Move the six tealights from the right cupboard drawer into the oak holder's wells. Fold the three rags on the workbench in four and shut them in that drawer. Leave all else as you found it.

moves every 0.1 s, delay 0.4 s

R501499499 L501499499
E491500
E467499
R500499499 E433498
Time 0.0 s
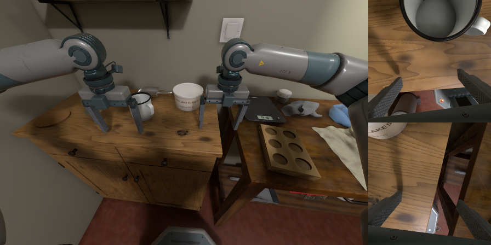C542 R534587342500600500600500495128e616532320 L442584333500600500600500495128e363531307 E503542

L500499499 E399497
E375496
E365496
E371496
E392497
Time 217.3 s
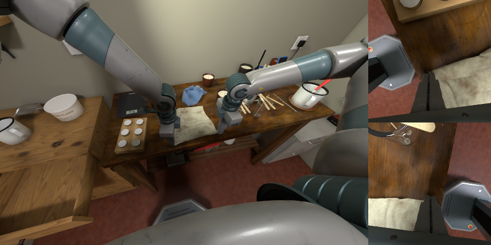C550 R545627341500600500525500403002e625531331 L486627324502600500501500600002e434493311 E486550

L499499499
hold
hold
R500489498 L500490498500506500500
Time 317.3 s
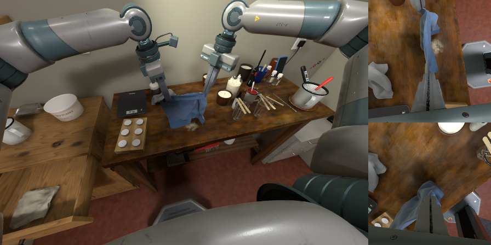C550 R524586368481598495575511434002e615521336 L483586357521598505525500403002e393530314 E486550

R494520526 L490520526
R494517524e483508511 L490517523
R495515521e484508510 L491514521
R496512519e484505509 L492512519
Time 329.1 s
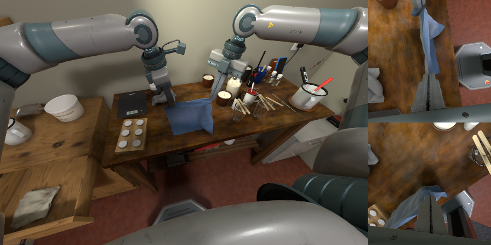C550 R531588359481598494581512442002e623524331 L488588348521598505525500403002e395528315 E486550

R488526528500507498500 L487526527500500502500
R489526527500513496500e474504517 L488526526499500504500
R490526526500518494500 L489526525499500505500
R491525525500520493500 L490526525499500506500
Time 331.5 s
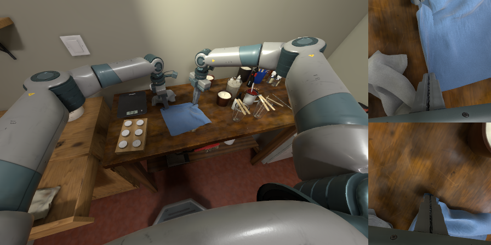C550 R517629398490600498557503418002e591542351 L474629387511599503525500403002e409553322 E486550

R504477485500501499500e507485495 L507477478
R506480483 L509479475
R507482480 L510482472
R508485477 L511486470e492490496
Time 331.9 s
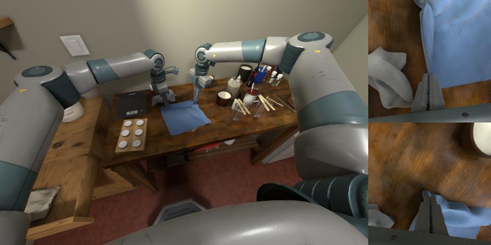C550 R518622397492600498557503418002e592538351 L475623384510599503536499407002e408549322 E486550

R509490475 L511490469e494490497
R510494473 L512495469
R511499472 L512499469
R511504472 L512504470
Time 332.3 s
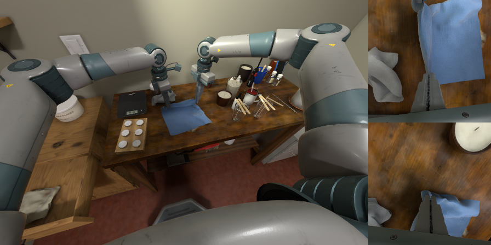C550 R520616391493600498556503417002e596533349 L479616376509600502538499408002e406545321 E486550

R511509473 L511508470
R510513473 L510513471
R509517474 L510517473
R508519477 L509519476
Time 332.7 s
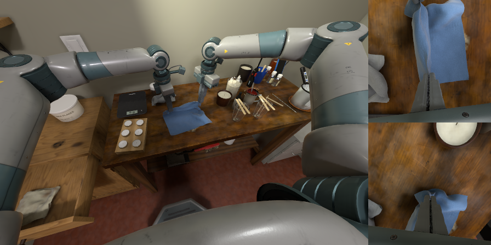C550 R524614383492600498556503417002e602531346 L483614366509600502538499408002e404542321 E486550

R507520480 L507520479
R506520484e506508498 L506521483
R505520486 L505521485
R503515490 L503516489
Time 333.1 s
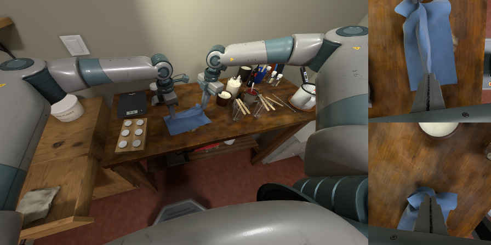C550 R527619374493600498556502417002e608533343 L487619357509600502538499408002e403544320 E486550

R502508493
hold
hold
hold
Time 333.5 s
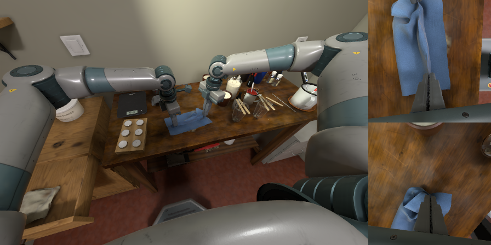C550 R529626369493600498556502417002e611536342 L489626351509600502538498408002e403548321 E486550

R499499499
hold
L500499500
R499499500
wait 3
R501499496501505499500 L499499497500499501500
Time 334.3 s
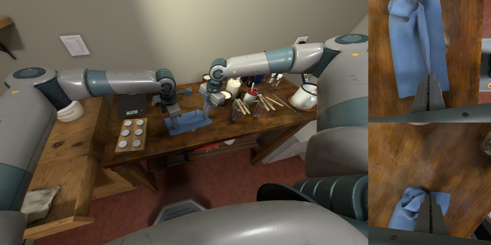C550 R530628368493600498556502417002e612537342 L489628351509600502538498408002e404550321 E486550

R502499493501511498500 L500499496500499502500
R503499491500515497500 L501499495500500503500
R503499490500517497500 L501499495500500503500
R503499491500517497500 L501499495499500503500
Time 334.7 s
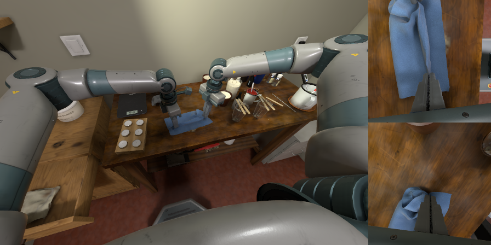C550 R530628368493600498556502417002e611537342 L489628351509600502538498408002e404550321 E486550

R503500492500516497500 L500500496499500503500
R502502495499512498500 L500502498
R500505498 L499505500
R498508501 L498507502e503502501
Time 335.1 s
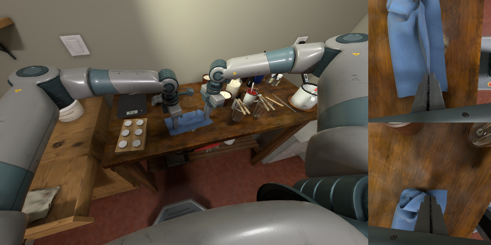C550 R531628366495600499541501409002e612537342 L489628350506600502539499408002e405549321 E486550

R498508502 L497509503
R498506502
R499502501501500500500
L499502499
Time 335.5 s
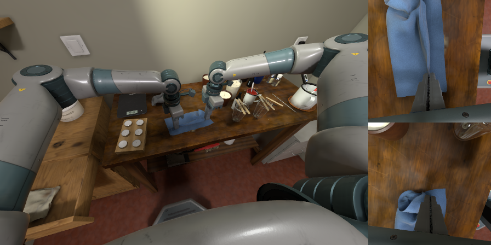C550 R531629365497600499530500404002e611537342 L490629350504600501538499408002e407549322 E486550

hold
hold
hold
R500502498500500500510 L499501498500500500510
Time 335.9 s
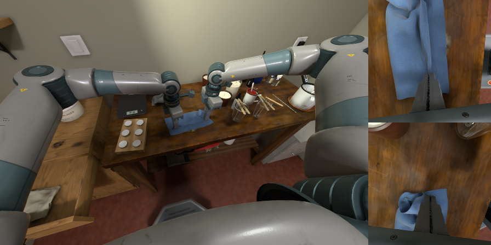C550 R531630366497600499529500404002e610538343 L489630351504600501539499408002e408549323 E486550

R501502496500500500514 L500501496500500500513
R502502495 L501501495
R502502494500500500507e499498500 L502501493500500500508
R503502493e499499500 L502501493
R502502493499500499508 L502501493500500500508
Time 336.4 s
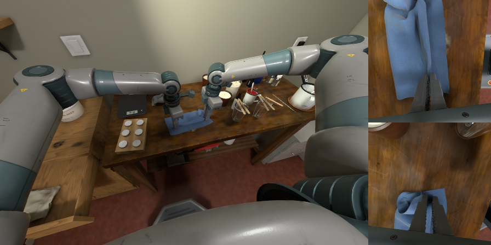C550 R531630366497600500529501404016e610538343 L489631351503600501539499408015e408549323 E486550

R502501493 L501501493
R502501493499500500507 L502501493500500500508
R502501492 L501501493
R502501493 L502500493
